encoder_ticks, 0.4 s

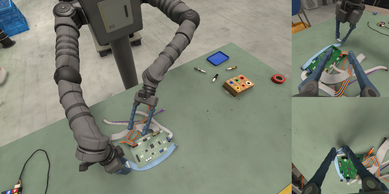R joints 73 23 -50 35 91 -102 -53, 753 -335 48, 17 10 -98, -99 1 -17, 29. L joints 84 7 -103 78 -145 27 37, 662 -213 109, 52 -69 -51, -83 -54 -12, 55. Camera 898 -252 692, -51 22 -83, 51 85 -9
2877,2314,1478,2451,3082,889,1443,29,3005,2126,875,2935,402,2359,2469,55

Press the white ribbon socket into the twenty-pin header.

2887,2293,1493,2403,3119,855,1438,23,2925,2023,914,2787,245,2375,2493,55
